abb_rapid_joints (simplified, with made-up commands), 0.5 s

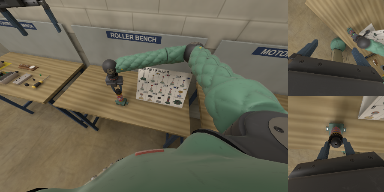R joints 79 29 -94 111 -103 85 98, 656 23 179, 0 0 -100, -25 -97 0, 43. L joints 120 51 -98 110 -67 98 -121, 686 237 589, 0 0 -100, 0 -100 0, 110. Torso joints 852. Base. Head -18 53. Camera 136 -20 742, 57 -19 -80, -31 -95 0
T_ROB_R: MoveAbsJ [79.0,28.6,-94.0,111.4,-103.0,84.9,98.4], v10, fine, tool0;
T_ROB_R: g_MoveTo 43.2;
T_ROB_L: MoveAbsJ [120.4,51.2,-98.4,110.4,-67.3,97.7,-120.7], v10, fine, tool0;
T_ROB_L: g_MoveTo 110.0;
Set_torso [851.6];
Set_base [0.0,0.0,0.0];
Set_head [-17.8,52.7];

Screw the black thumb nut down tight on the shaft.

T_ROB_R: MoveAbsJ [82.9,28.3,-98.1,111.6,-100.8,81.6,38.6], v40, fine, tool0;
T_ROB_L: MoveAbsJ [120.5,51.1,-98.3,110.3,-67.2,97.9,-120.7], v10, fine, tool0;
Set_torso [849.2];
Set_base [0.2,0.1,0.0];
